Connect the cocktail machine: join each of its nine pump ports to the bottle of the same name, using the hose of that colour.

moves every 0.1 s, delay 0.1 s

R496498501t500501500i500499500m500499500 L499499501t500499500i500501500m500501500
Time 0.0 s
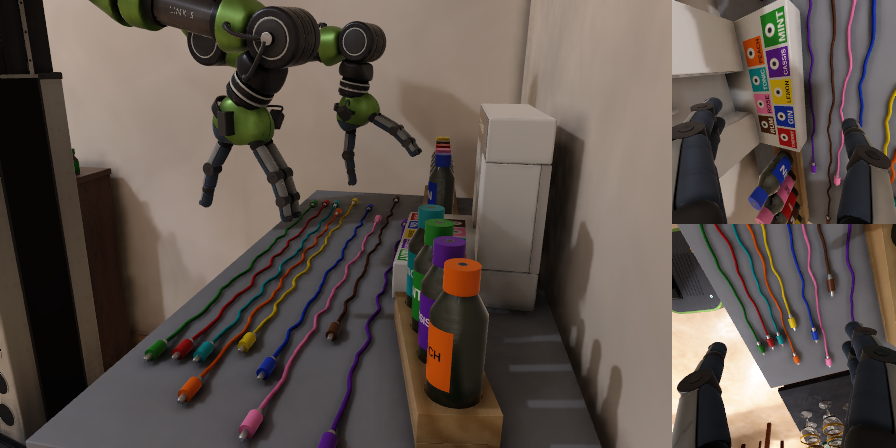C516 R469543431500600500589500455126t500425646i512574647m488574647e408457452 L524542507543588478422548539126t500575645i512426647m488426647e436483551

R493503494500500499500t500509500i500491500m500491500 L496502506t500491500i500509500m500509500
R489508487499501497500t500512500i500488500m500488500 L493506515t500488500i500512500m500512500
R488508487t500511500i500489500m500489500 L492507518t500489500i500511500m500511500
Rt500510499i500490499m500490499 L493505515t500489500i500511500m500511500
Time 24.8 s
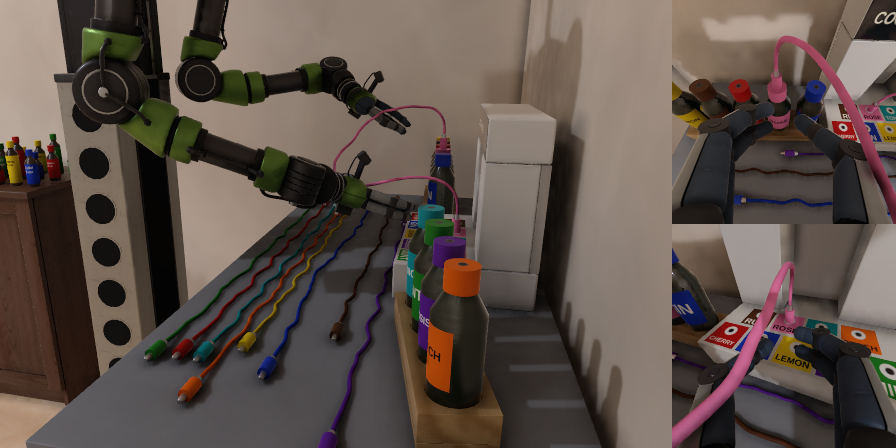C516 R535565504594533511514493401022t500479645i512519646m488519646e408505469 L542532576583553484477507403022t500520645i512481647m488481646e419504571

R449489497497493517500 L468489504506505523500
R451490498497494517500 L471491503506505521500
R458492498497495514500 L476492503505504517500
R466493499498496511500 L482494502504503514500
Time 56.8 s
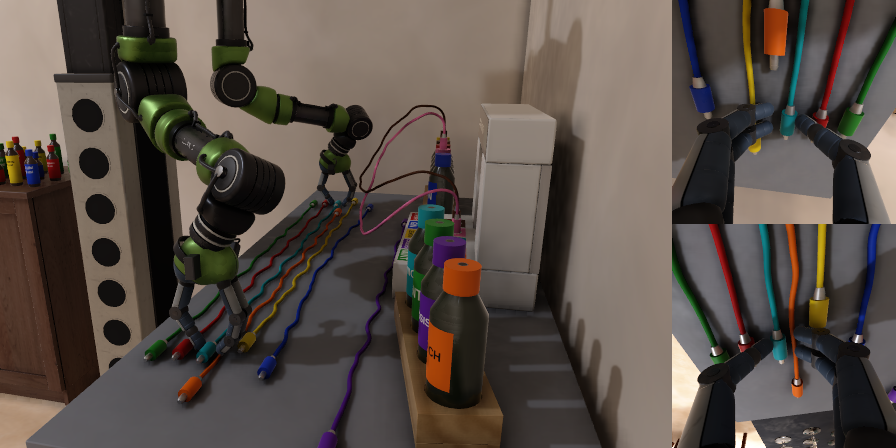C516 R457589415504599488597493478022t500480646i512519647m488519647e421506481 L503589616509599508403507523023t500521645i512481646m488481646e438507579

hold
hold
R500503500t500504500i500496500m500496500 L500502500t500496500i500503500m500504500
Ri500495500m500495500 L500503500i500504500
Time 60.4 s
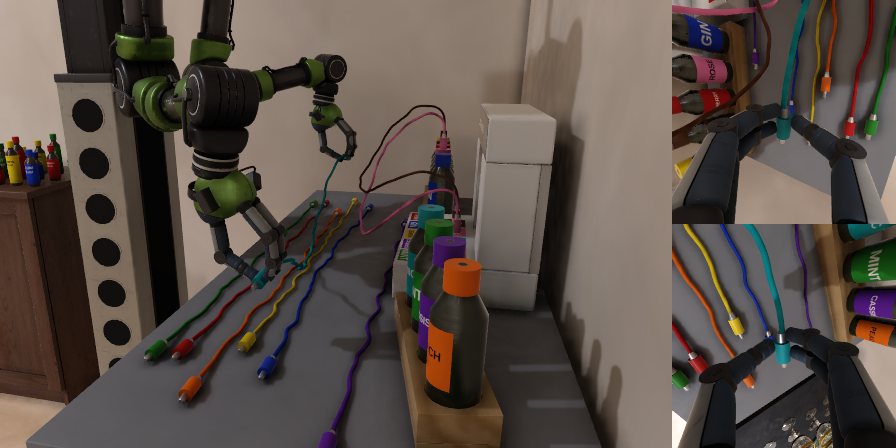C516 R476563416545588487582453467011t500483644i512510646m488512646e417505489 L507554605544585471419552527011t500515644i512489646m488486646e425505569

R523468494500505483500 L524458460481507482500
R523468496501505483500 L523460456480507483500
R522468498502504483500 L520462451479508486500
R521469500503504483500 L517466447478508488500
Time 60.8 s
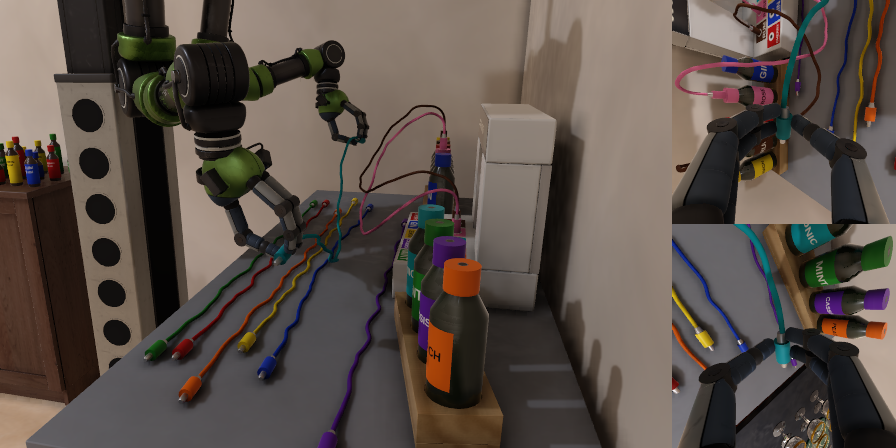C516 R485551414562577483568437463011t500483644i512510646m488512646e418505490 L516539592558565451434573519011t500515644i512489646m488486646e425505569

R521470502504504484500 L513470443477509492500
R520471505505504485500 L509476439476509495500t500491497m500509496
R519472508506504486500 L504483436475510499500
R517473509507503487500 L500489434475510502500
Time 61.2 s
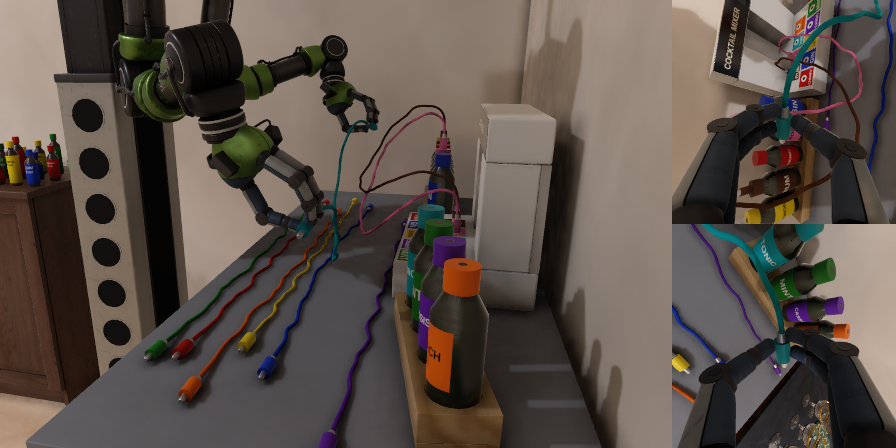C516 R492542414573566483555428457011t500483644i512510646m488512646e418505490 L521528575558546433443582507011t500515644i512489646m488486646e424505571

R516475511508503488500 L496496432475510505500
R514476512510503488500 L493502431476509507500
R513478513511503489500 L490508430476508509500
R512479514512502489500 L488512429476507509500
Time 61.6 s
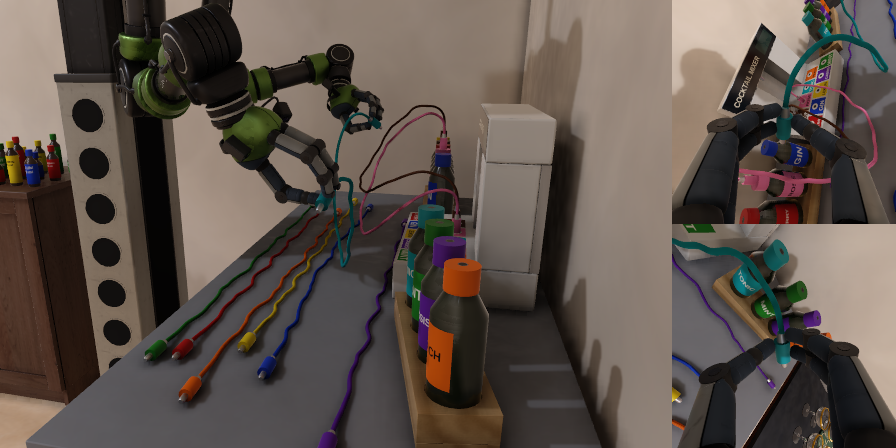C516 R497534417580558485544426450011t500483644i512510646m488512646e418505490 L521525554550528418441580492011t500516644i512489646m488486646e423505574

R511481515513502490500 L486515430477504510500
R511483516514502491500 L486516431477501510500
R511486515514502491500 L488517434478497510500
R513488515514502491500 L491517438479494509500
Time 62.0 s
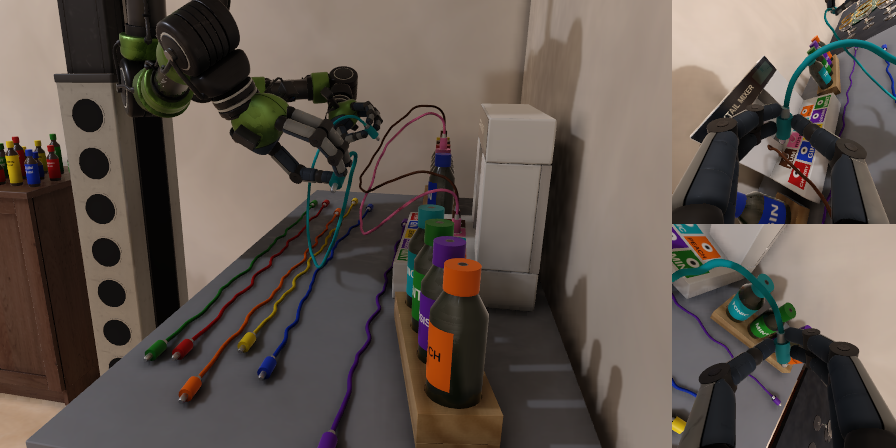C516 R501528421586551490535429439011t500483644i512509646m488512646e419505490 L518528532543511410433571477011t500516644i512489646m488486646e420504579

R516491514515503490500 L498516444480491509500
R519493513515503489500 L505516450481488509500
R522496512515504488500 L516515456483485510500
R524498511515505488500 L524515461484483510500
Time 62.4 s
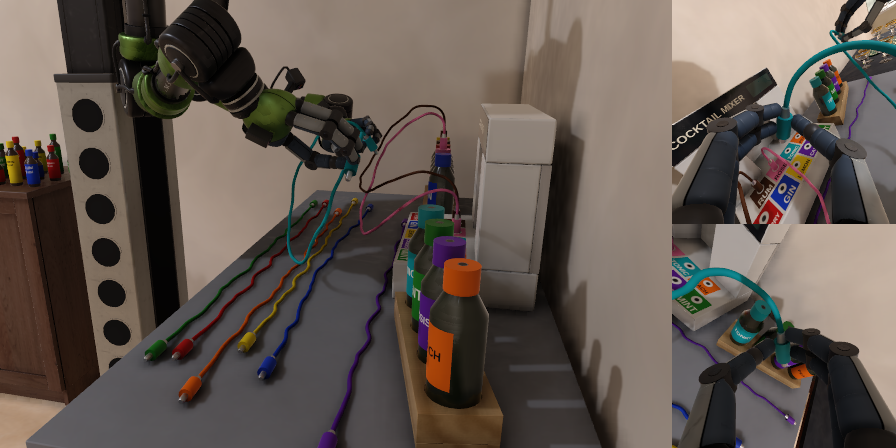C516 R506525426590543494526436428011t500483644i512509646m488513646e418505490 L517532514549495413430557457011t500516644i512489646m488486646e420504586

R526501510516507488500 L533515465486482511500
R527503509516507488500 L538516469487481512500
R527504508517508488500 L542518471488480513500
R527506507518508488500m500493498 L545521473489480514500
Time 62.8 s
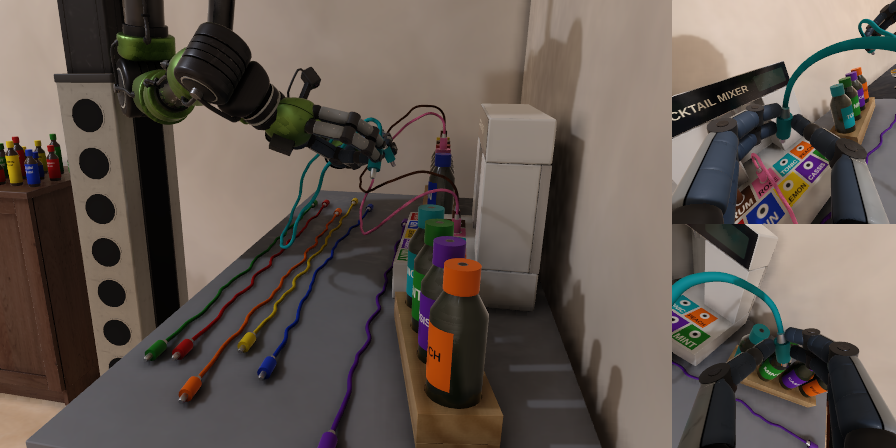C516 R513524429594534495516445418011t500483644i512509645m488513646e417505489 L525535504563488423434543439011t500516644i512489646m488486646e427506588

R526507507519508488500t500507498 L545525476490480515500
R525509506520507489500t500508497i500495498m500492497 L545529478492481516500
R524510505520506490500t500509497i500494498 L541534481494482517500
R522510504520505492500t500506498i500496499m500494497 L537536484495484517500
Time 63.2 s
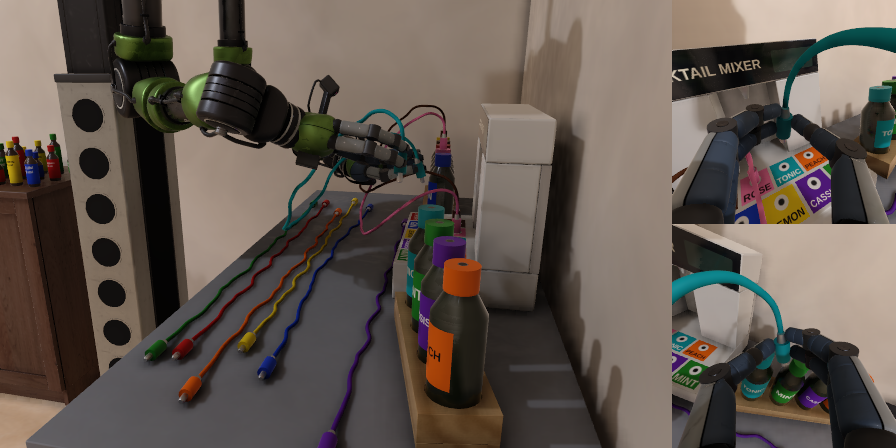C516 R523526431597522492501462407011t500483644i512509645m488512647e417505488 L541543496581490442445524420011t500516644i512489645m488486646e439507584

R519510504519504493500 L531538487496487516500
R517510503517504494500m500494498 L526537490497489515500
R514509502515503495500 L521534492499491513500
R511509502513502496500 L517530494500493511500
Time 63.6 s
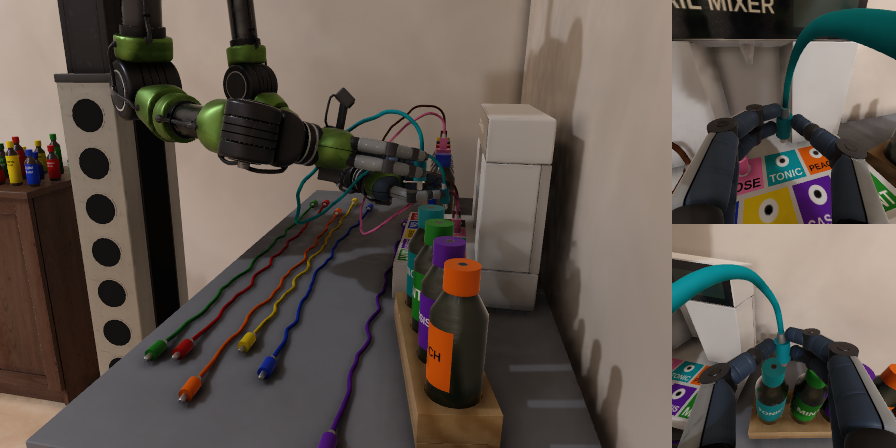C516 R529529432598516491494482402011t500483644i512510646m488512646e418506485 L552554491589502455455510411011t500516644i512489645m488486646e450507576

R508507502510501497500 L513524496500495508500
R506505501507501498500 L509518498500497506500
L506511499500498504500
hold
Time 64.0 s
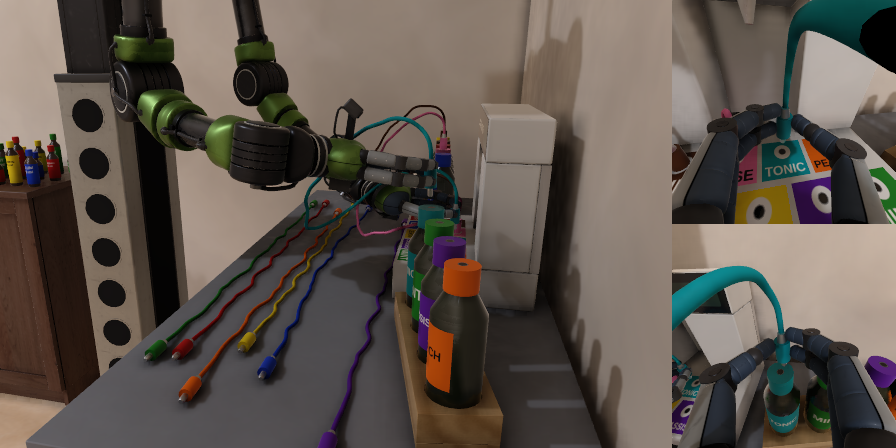C516 R533532432599513491492495401011t500483644i512510646m488512647e419506482 L557563490591511461460506409011t500516644i512489645m488486646e457506571

R500500501501500500500 L501502500
hold
hold
R499499501
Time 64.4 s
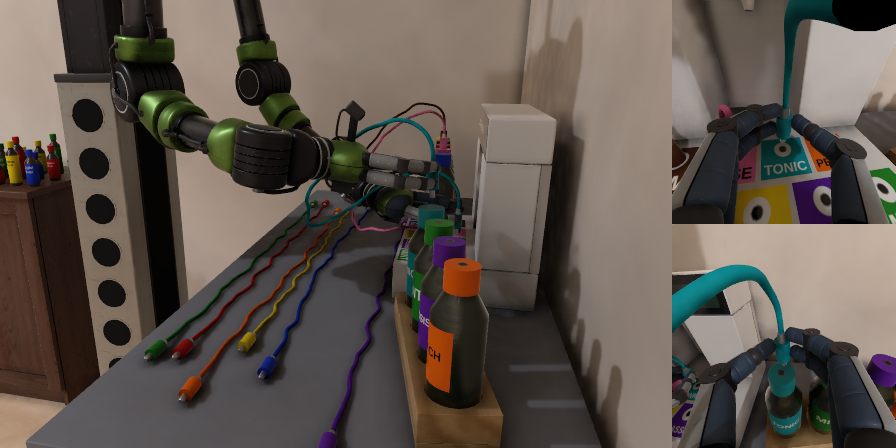C516 R533532432599513491491496400011t500483644i512510646m488512647e419506482 L557564489592513462461505408011t500516644i512489645m488486646e458506570

hold
hold
R499499502
R498498502
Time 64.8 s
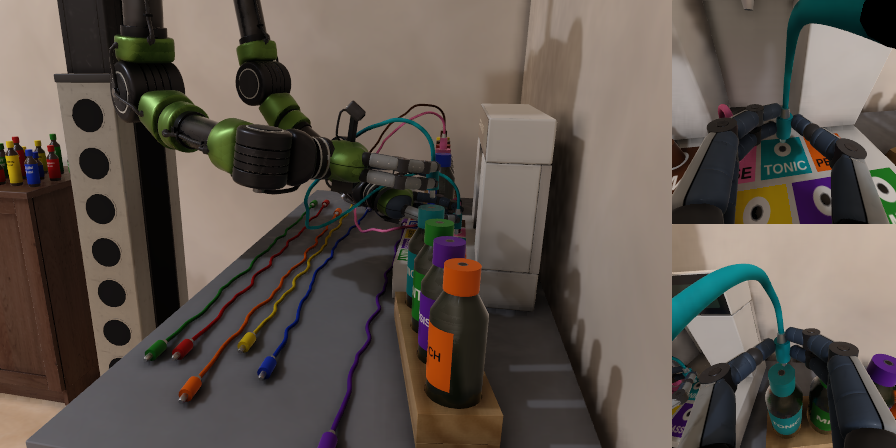C516 R533532432599513491491497400011t500483644i512510646m488512647e419506482 L557564489592513462461506408011t500516644i512489645m488486646e458506570

hold
hold
R499499501
hold
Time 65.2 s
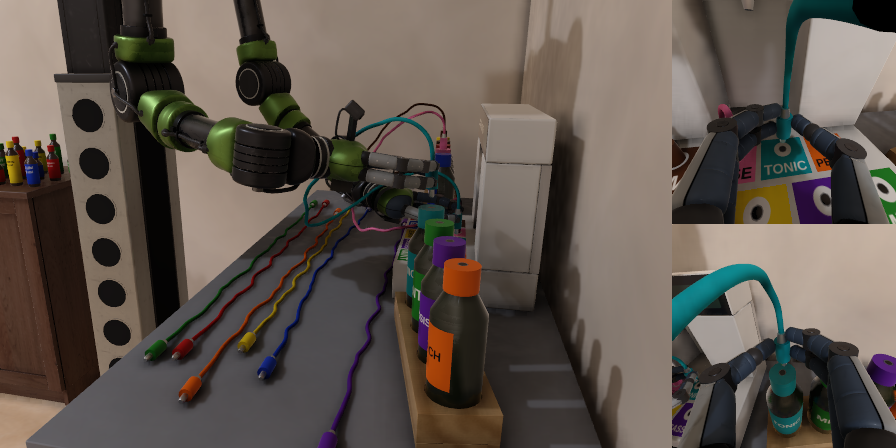C516 R533532432599513491491497400011t500483644i512510646m488512647e419506482 L557564489592513462461505408011t500516644i512489645m488486646e458506570

hold
hold
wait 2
R501503502500500502500t500510497i500493497m500490496 L500503500499500500500t500485494i500511496m500512496
R502507504500500504500t500511496i500491497m500489495 L500507501498500499500t500483493i500513495m500514495
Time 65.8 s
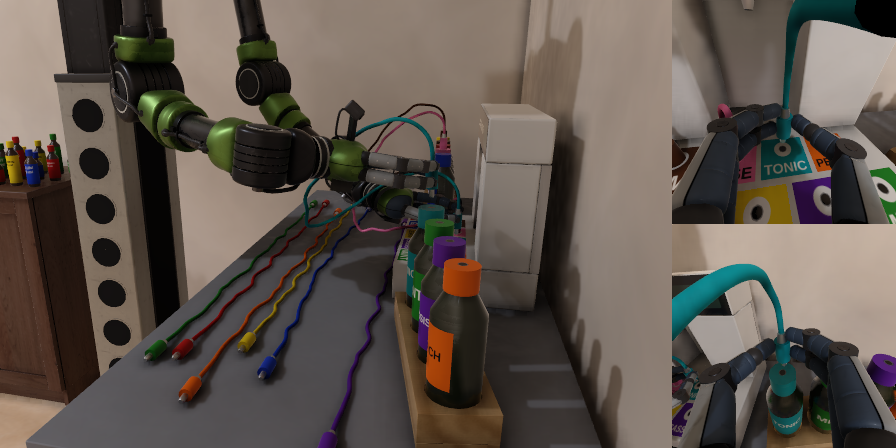C516 R533532432599513491491497400011t500483644i512510646m488512647e419506482 L557564489592513462461505408011t500516644i512489645m488486646e458506570

R502510504500500504500t500512496 L500510501t500483492m500514494
R501511503m500490496 L500511501t500483492m500515494
R500512501i500491496m500490496 L500512501i500514494
R499513501 L499513500
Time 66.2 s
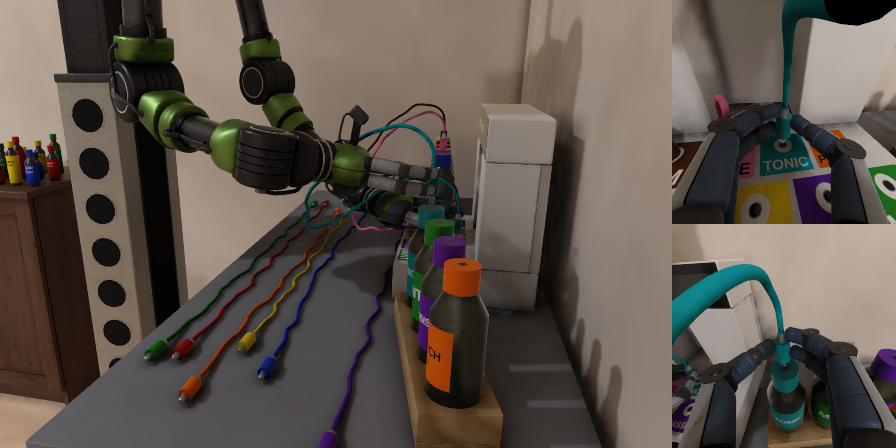C516 R534535433598516491491496400010t500483644i512509646m488512646e419506482 L558567489592512462461504408010t500515644i512489646m488486646e460505568

R499513501 L499514500
R499512501 L499512500
R499509501t500514494i500489495m500488495 L499509501
R500504500t500516494i500488495m500486495 L500504501
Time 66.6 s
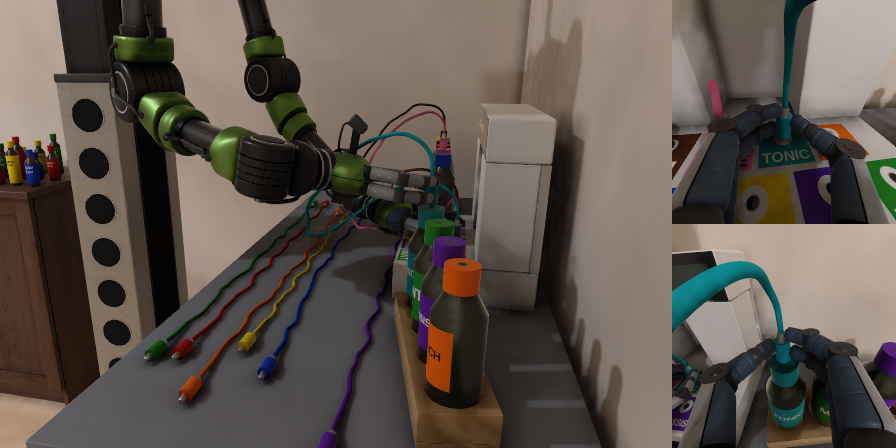C516 R534538433598516491491496400010t500483644i512509646m488512646e420506481 L557570489592511462461504408010t500514644i512489646m488486646e464503565

R500502500t500518492i500486494m500485493
hold
L499503501
hold
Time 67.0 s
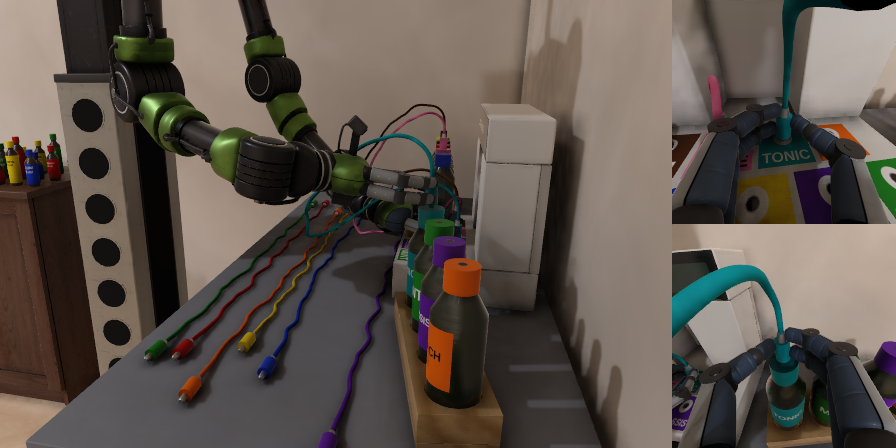C516 R534538433598516491491496400009t500483644i512509645m488512646e420506481 L558570489592511462461504408010t500514644i512489646m488486646e465503565

hold
hold
hold
hold
hold
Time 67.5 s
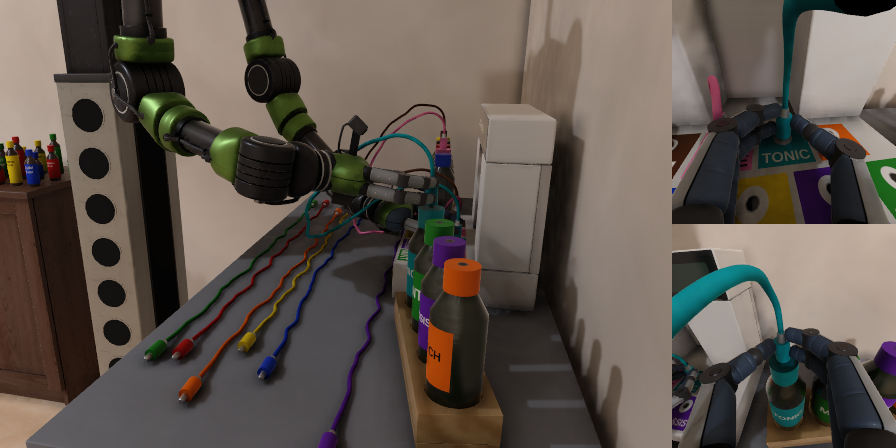C516 R534538433598516491491496400009t500483644i512509645m488512646e420506481 L557570489592511462461504408010t500514644i512489646m488486646e464504565

R500512501t500521490i500484492m500482492 L499514501t500479490i500517492m500518492
R500521501t500530483i500476487m500475487 L499522501t500471483i500524488m500525488
R501523501t500531482i500475487m500474486 L500524501t500470482i500525487m500527487
R501522500 Lt500470482
Ri500475486 L500518502m500527486
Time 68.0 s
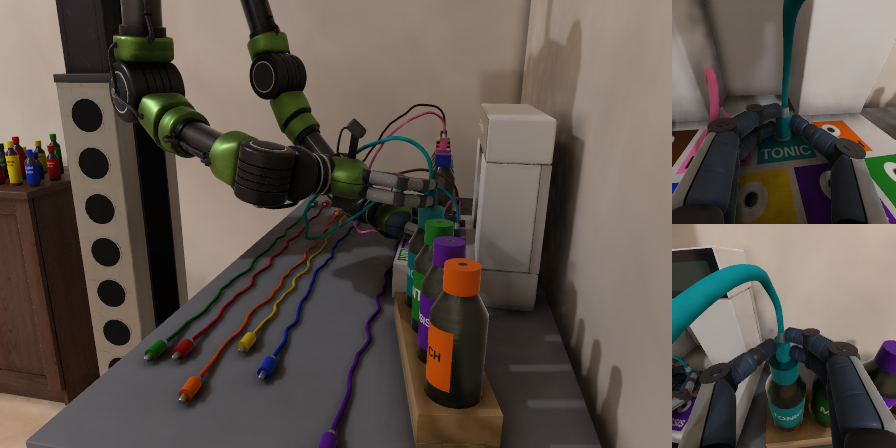C516 R533539433598515491491496400008t500484643i512509645m488512646e421506480 L558572489592509461461504408009t500513643i512489646m488486646e470501561

R501516500 L500517502
R501510500 L499511502
R501503501 L499504502
R501499500 L499499502
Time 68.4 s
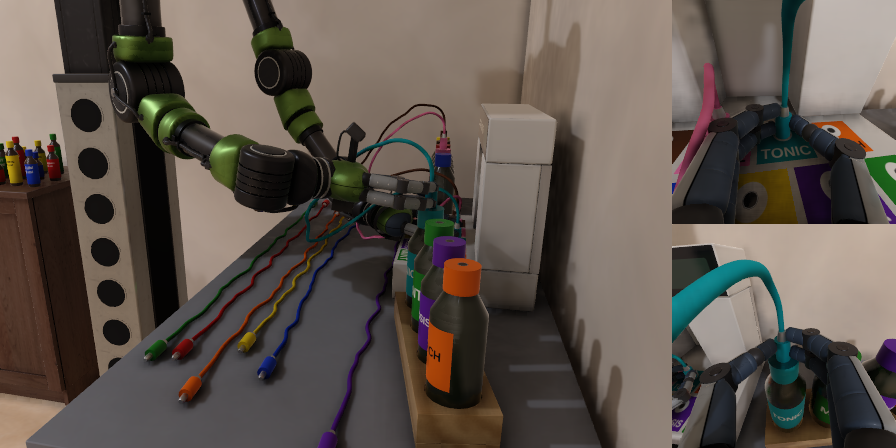C516 R534540433599514491491495400008t500485643i512509646m488512646e421506480 L558572489592508461461504408009t500513643i512489646m488486646e472500559

R500496500 L499497502
R500496500 L499496501
L499497501
L499497501
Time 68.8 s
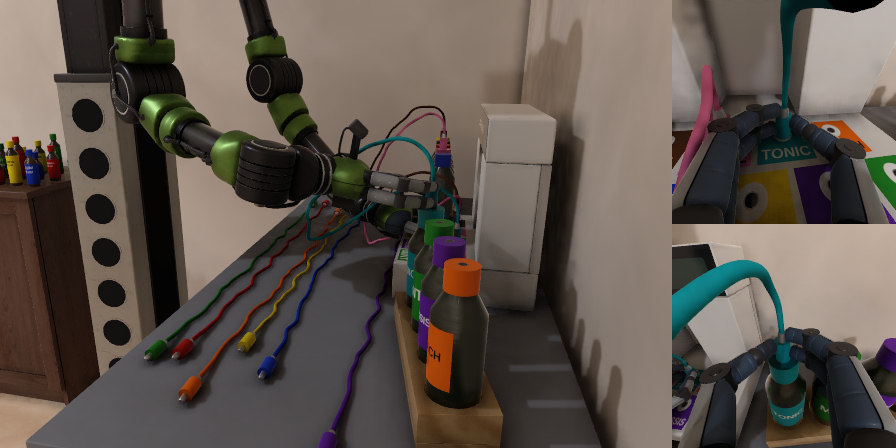C516 R534539433598517491491496400008t500485643i512509646m488512646e420507481 L557572489592511462461504408009t500513643i512489646m488486646e465504564

Rt500526487i500478489m500477489
Rt500524488i500480490m500478490
Rt500527485i500477488m500476488
Rt500530482i500475486m500473485
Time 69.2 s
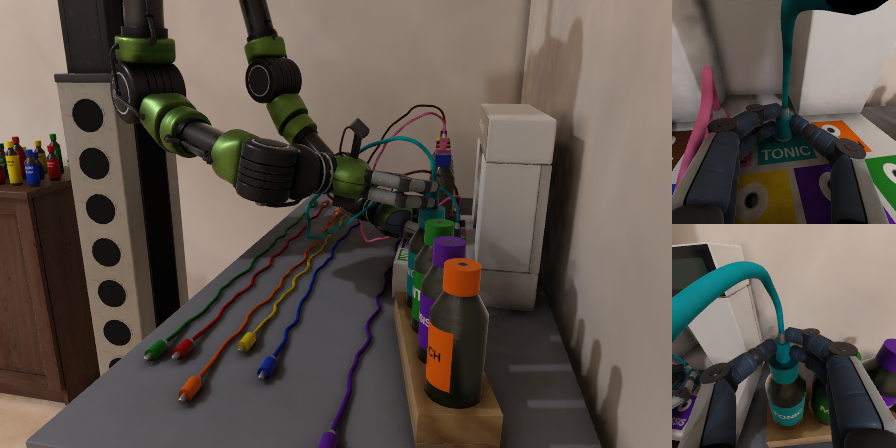C516 R534539433598517491491496400009t500484643i512509646m488512646e420507481 L557572489592512462461504408009t500513643i512489646m488486646e464504565

hold
hold
Rt500530483m500473486 L498498501
R498498501t500526486i500479489m500478488 L496498502t500475486i500521489m500523489
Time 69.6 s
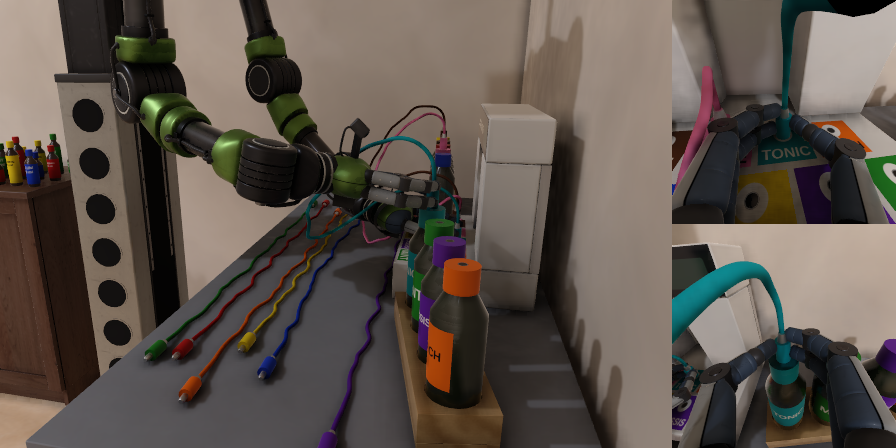C516 R534539433598517491491496400008t500485643i512509646m488512646e420506481 L557572489592512462461504408009t500513643i512489646m488486646e464504565

R496498501t500512495i500493496m500491495 L493497503t500489495i500508496m500510495
R494498502t500499501i500506500m500504499 L488496505500501500500t500503501i500495500m500498500
R490496502500500501500t500495502i500510501m500507500 L481494508501501501500t500507502i500492501m500495500
R485495503t500494503i500510501m500507501 L475492511501502503500t500507502i500491501m500495500
